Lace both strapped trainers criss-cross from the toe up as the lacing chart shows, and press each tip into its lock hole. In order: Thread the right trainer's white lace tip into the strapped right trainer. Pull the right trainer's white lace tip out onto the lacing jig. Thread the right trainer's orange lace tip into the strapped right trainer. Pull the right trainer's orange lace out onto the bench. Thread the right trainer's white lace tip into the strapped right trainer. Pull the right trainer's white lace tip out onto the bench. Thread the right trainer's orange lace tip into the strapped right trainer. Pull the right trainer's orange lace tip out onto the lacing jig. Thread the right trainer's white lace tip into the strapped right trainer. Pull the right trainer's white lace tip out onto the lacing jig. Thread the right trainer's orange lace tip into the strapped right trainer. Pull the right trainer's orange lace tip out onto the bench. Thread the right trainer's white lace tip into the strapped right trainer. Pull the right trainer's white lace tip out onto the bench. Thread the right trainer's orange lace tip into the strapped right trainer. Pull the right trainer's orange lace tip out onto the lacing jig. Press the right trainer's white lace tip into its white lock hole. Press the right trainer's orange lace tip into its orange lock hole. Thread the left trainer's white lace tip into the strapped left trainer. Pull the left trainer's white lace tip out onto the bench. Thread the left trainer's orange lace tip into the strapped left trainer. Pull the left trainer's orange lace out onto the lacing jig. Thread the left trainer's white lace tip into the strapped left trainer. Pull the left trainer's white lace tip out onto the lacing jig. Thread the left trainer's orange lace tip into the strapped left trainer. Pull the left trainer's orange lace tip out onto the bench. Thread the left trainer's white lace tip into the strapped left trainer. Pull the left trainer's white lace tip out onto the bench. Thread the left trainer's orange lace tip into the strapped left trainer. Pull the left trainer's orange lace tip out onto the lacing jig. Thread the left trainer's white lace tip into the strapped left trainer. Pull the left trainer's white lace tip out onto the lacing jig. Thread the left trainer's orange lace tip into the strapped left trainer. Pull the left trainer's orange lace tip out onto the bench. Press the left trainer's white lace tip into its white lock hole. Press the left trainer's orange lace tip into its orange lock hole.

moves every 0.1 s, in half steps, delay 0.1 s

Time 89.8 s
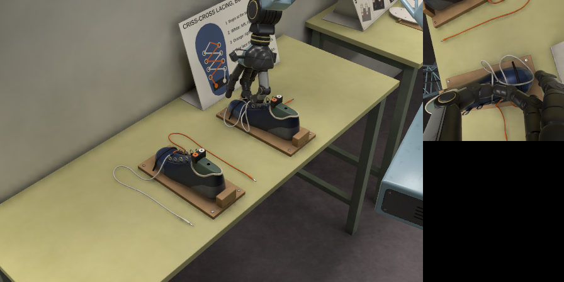C540 R528751604487593465452525584000t500488659i530594676m500507661r470595677e587602568

R518504509
R518504509501500498500
R515504506505498494500
R509504502515498484500
R501504498522498477500t500510493m500484489
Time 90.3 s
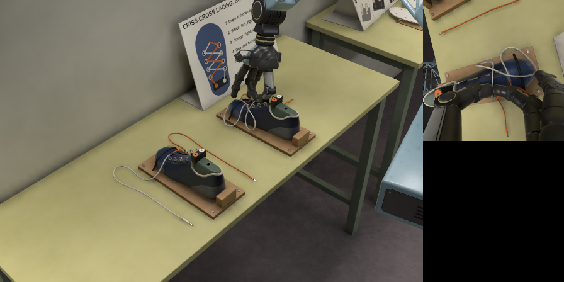C540 R533753606490594467453525585000t500488659i530594676m500507661r470595677e588602569

R497500498519498482500
Rt500512492i500501500m500481487
Rt500511493i500500501m500482488r500499500
Rt500509494m500485490
hold
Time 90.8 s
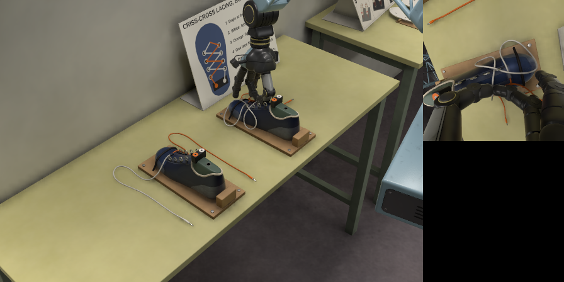C540 R533753606500597476454521587000t500488659i530595676m500507661r470594677e578597563

R497500498i500499500
R498500499
R497500498
R498498499
hold
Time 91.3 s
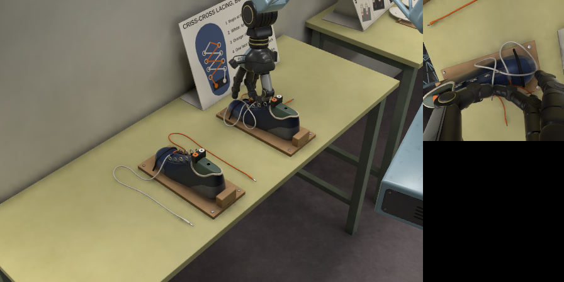C540 R532753605500597477454521586000t500488659i530593677m500507661r470593677e577597563

R502500501
hold
Ri500501500r500501499
Rt500506496i500508496m500490493r500508496
Rt500499498i500517491m500500497r500517491
Rt500494499i500522487m500508498r500523487
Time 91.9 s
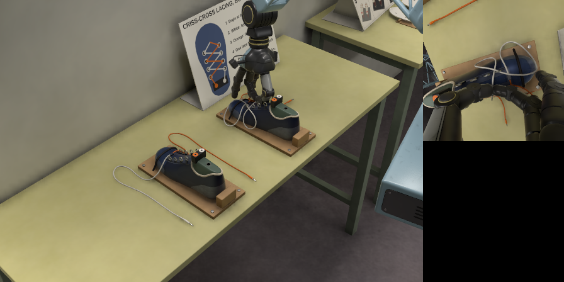C540 R533753606500597477454521586000t500488659i530597675m500507661r470597675e577597563

Rt500493500i500520487m500510499r500520487
Rt500494500i500515488m500510500r500515488
Rt500497500i500510492m500505501r500509492
Rm500501501r500506495
hold
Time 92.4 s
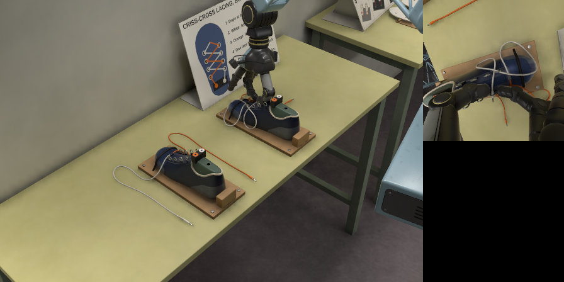C540 R533753605500597477454521586012t500481658i530624658m500516659r470623658e577597563

hold
R500500500
R500494503
R500488503
R504480508499496502500
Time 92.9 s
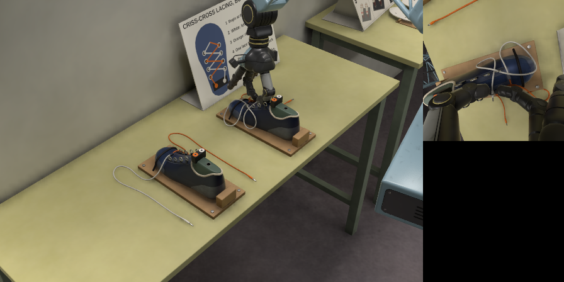C540 R533752606500597477454521586012t500481658i530625657m500516660r470625657e577597563

R510476510498490506500
R523476520495478516500
R534480525492470524500
R529488522493478520500
R511496508496490509500
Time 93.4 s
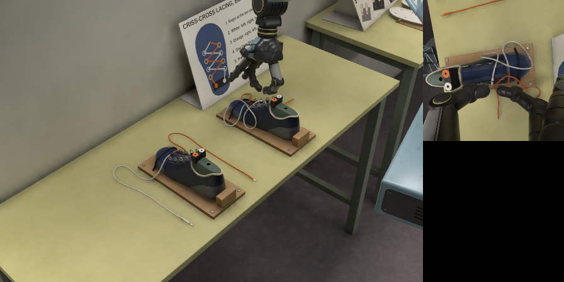C540 R537747610493596473438517577012t500481658i530625657m500516660r470625657e588595566

hold
hold
R504500501
hold
R503506500498496503500
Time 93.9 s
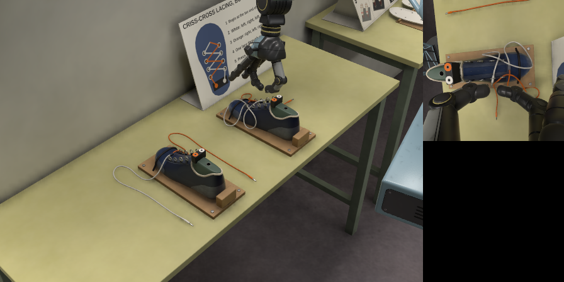C540 R538747611492595471436517575012t500481658i530625657m500516660r470625657e592596568

R506524499490486510500
R511536498485482514500
R508536496487486510500
R500526493495492506500
R496520489
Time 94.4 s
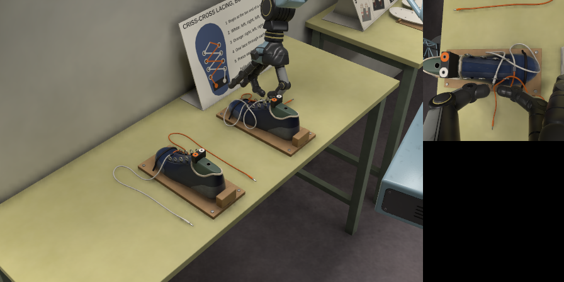C540 R540753610488592462427518566012t500481658i530625657m500516660r470625657e597605573

R499516492
R501508498
hold
hold
hold
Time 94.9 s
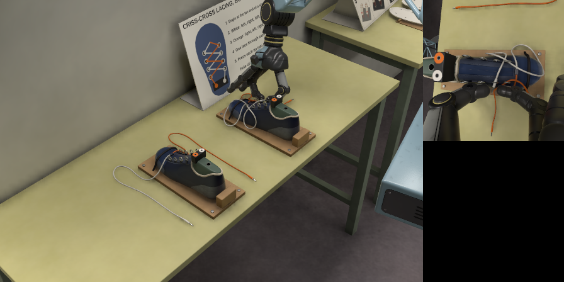C540 R539756609488592462427517566012t500481658i530625657m500516660r470625657e597608573

hold
hold
hold
R502500501
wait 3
R498498496t500503500m500496499
Rt500505500m500495499
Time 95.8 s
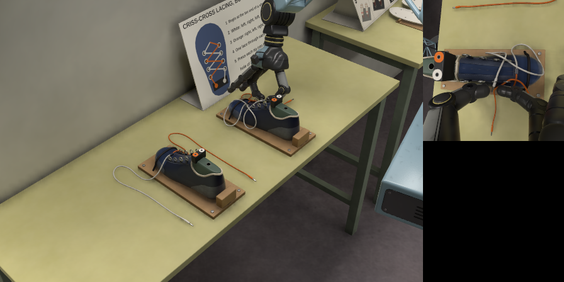C540 R539756609488592463427517566012t500481658i530625657m500516660r470625657e597608573

R497500498t500505500m500495500
R498500499t500504500m500495500
Rt500504500m500495500
Rt500504500m500495500
R503500502t500504500
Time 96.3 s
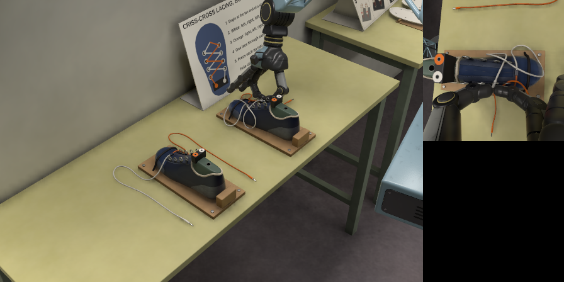C540 R539756608488592463427517566000t500487658i530625657m500509660r470625657e597607573

R507498508t500502498i500499501m500495497r500499501
R513498510i500498502r500496503
R518498513t500503498i500497503m500494497r500496504
R526500522507500498500i500497503r500495504
R536504532516500495500i500497502m500494497r500496503
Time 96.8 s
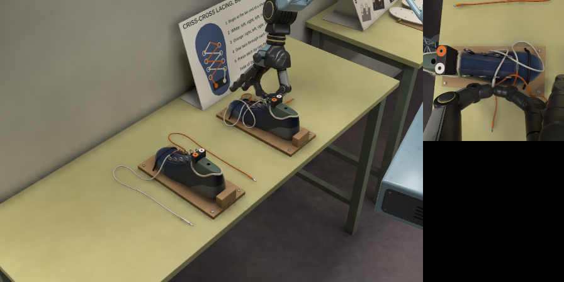C540 R542756611488592463427517566000t500488657i530623659m500508660r470622660e598608574

R546506535526504492500i500498502
R559510532529512492500t500504498i500499501m500493496r500496503e507456488
R569512524528520493500e520456490
R580514517525526496500t500505497i500500499m500492495r500496503e527458490
R580514513523528500500e524462491
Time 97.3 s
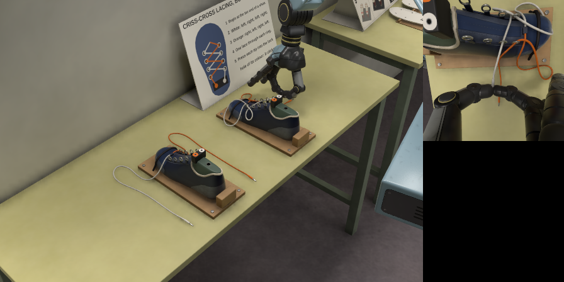C540 R556758619491598484435506576000t500488658i530619662m500507660r470616664e600600571

R580514510523528500500t500506496i500499501m500490494r500497502e517468490
R579514512522528497500t500504498i500495504m500493496e507472490
R579516512521528496500t500503499i500496503m500495498r500500501
R572514511521526496500i500499500m500495497r500502499
R560516507519524494500i500501499r500502498
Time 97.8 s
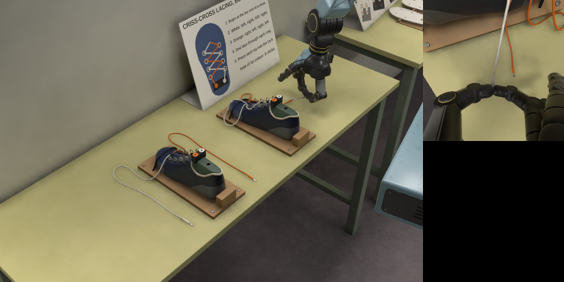C540 R577762623491599506456491589000t500488658i530614666m500507660r470614666e605592569

R524520498514518495500i500502498r500505496
R489524492
R468526486502502497500
R462526484
R467526488
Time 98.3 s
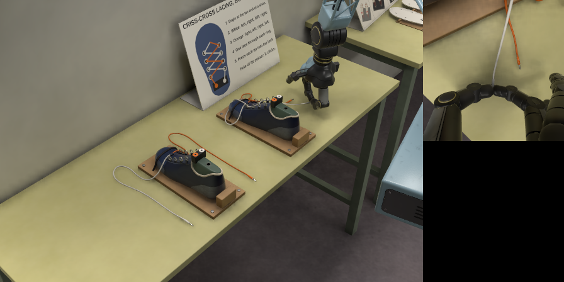C540 R578768622494599515466484593000t500488658i530616664m500507660r470619662e598593568

R480524493
R492516497500500500500
hold
R497500498
hold
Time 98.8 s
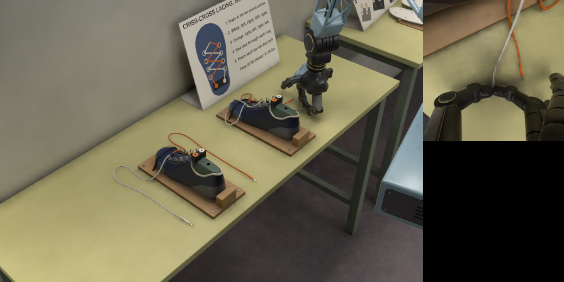C540 R575772621495599515466484593000t500488658i530616664m500507660r470620661e592597568

Rt500502499i500501500m500496498
Rt500501499m500499499
Rt500499500i500499500m500501500
hold
R502502501t500498500i500499500m500501500
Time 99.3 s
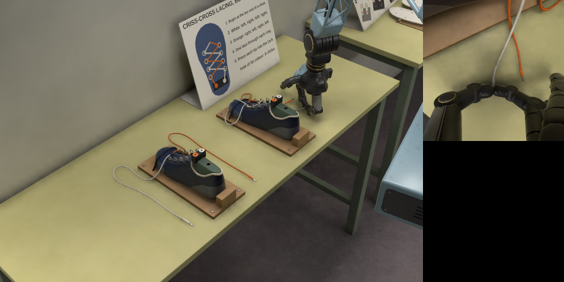C540 R574772620495599515466484593000t500488658i530616664m500508660r470620661e592597568

Rt500498500m500502500
Rt500496500m500504500
R500500500t500491501i500503498m500508500r500501499
Rt500490501i500506496r500503497
R500500500t500490501i500506496r500504497
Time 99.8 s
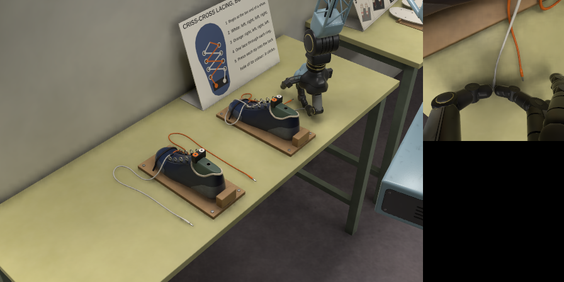C540 R574772621495599515466484593006t500484657i530617663m500514660r470620661e592597568

Rt500492501i500506496r500505496
hold
Rt500496502
Ri500501499
R500498500500498500500t500498503r500502498
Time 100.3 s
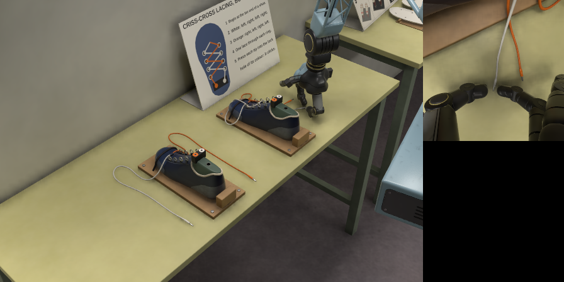C540 R574772621495599515466484593016t500477657i530623659m500517660r470623659e592597568

R497478500500490500500t500499503
R496452502500478500500t500500502
R494426505498458499500t500504500r500503497
R491414506496442499500t500505499
R488408509494426498500
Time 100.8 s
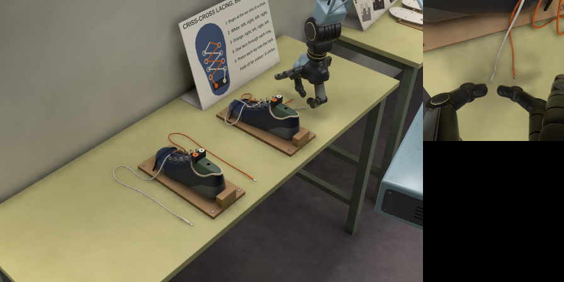C540 R573761621493599513446485583016t500477659i530623658m500517660r470623659e597590567

R484408511495416496500t500503499
R484420511497412498500
R487440510497410498500
R493466510497408498500
R491486508497404498500
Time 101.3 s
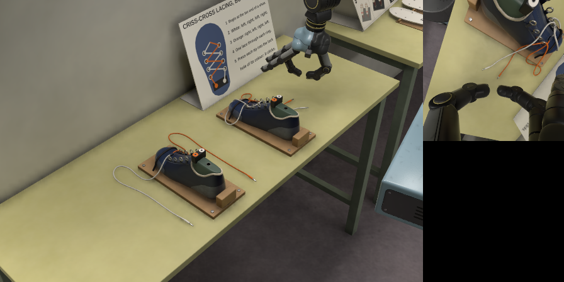C540 R570741624490599503403490522013t500481658i530623658m500517660r470622659e616580565

R490498507500404497500
R490500507501404498500
R491500506501406498500
R489500504501406498500
R489500504501406498500
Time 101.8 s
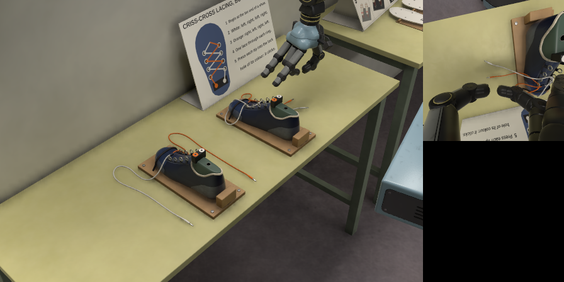C540 R568740625494600496420493440013t500481658i530623658m500517660r470622659e628588569

R488502506504404498500
R491506506504404498500e518534513
R489514504503406500500
R487532508504406501500
R486550509504406501500
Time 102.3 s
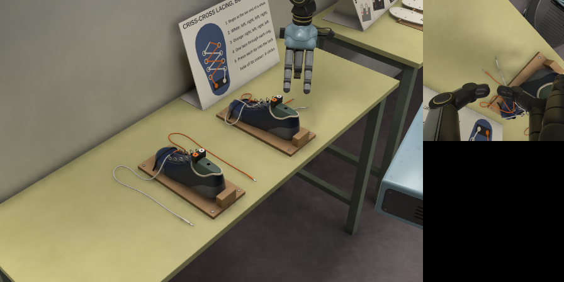C540 R565742627500600495495495400013t500481658i530623658m500517660r470622659e633597573

R482568507503410502500
R484580508503416502500
R487582508503432502500e496580519
R490572507503448502500
R496544502502472501500
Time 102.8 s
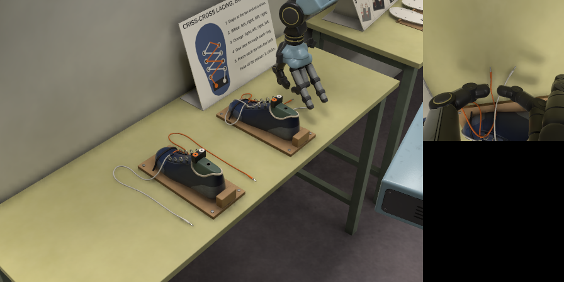C540 R562761629501600497563497423013t500481658i530623658m500517660r470622659e632615578

R497516500
R498500499503500500500
hold
hold
R500524500
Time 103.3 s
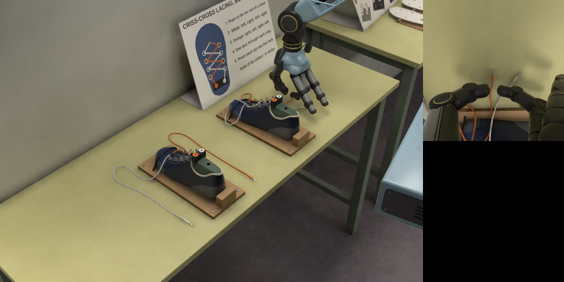C540 R561764629501600499569498428013t500481658i530623658m500517660r470622659e631620579

R500546500
R500548500500502500500
R499532502
R500514500
hold
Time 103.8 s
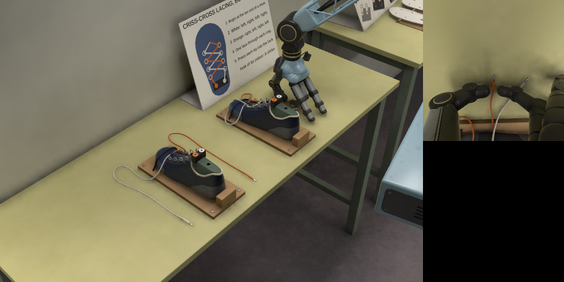C540 R561772630501600499569498427012t500482657i530623658m500517660r470622659e629626580

hold
hold
Rt500499501m500499500r500502498
Rt500501500i500499500m500496499r500501499
Rt500502499i500495504m500494497r500496503
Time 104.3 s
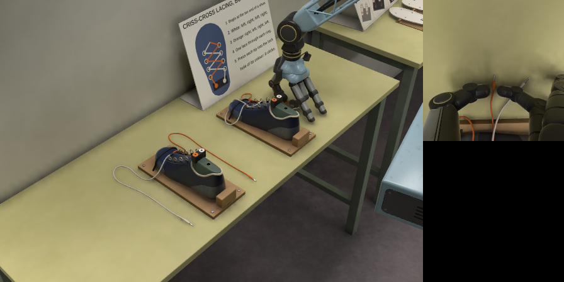C540 R561772630501600499569499427011t500482657i530623658m500516660r470622660e629626580

Ri500491507r500493506
Rt500502500i500493506m500498499r500492506
Rt500500502i500507494m500501503r500507494
Rt500503502i500508493m500499503
R500506500t500503502m500498502
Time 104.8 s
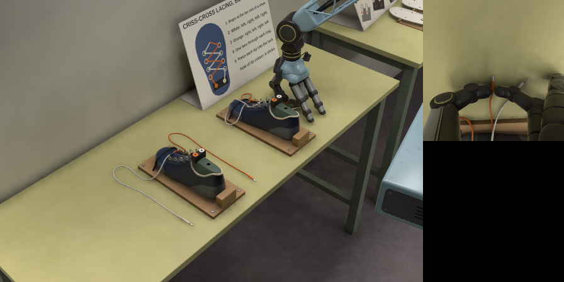C540 R561773630502600498569497427005t500485656i530620662m500512659r470620662e629626580

Rt500503502m500496501
Rt500503501m500496501
Rt500503501m500496501
Rt500499501m500499500
Rt500505496i500496504m500489493r500497502
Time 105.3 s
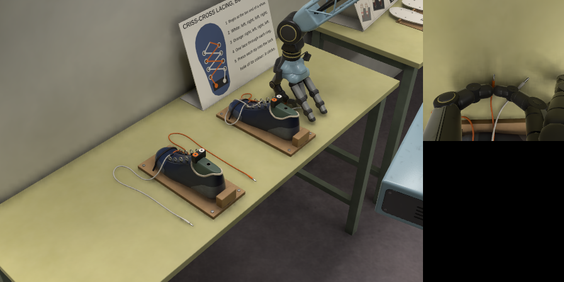C540 R561772630501600499569499428000t500488657i530625657m500509660r470625657e629626580

Rt500512492i500493506m500479486r500494505
Rt500516490i500493506m500474482r500492507
Ri500492506r500492506
Ri500492506m500475482r500492506
Ri500492506r500492506
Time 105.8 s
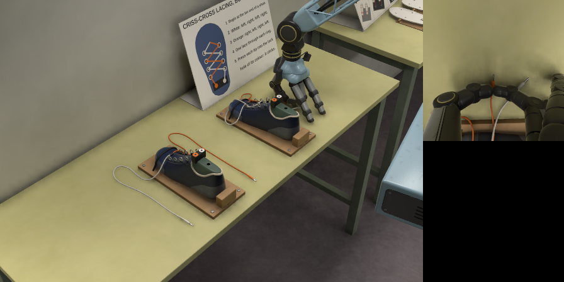C540 R561772630501600499569498428000t500488657i530618663m500508659r470618663e629626580

Rt500517490i500492506r500492506
R500502503
R500488513500504503500i500492506r500492506
R501470526502508504500
R504456541504512505500i500492505m500474481r500493505e520484497
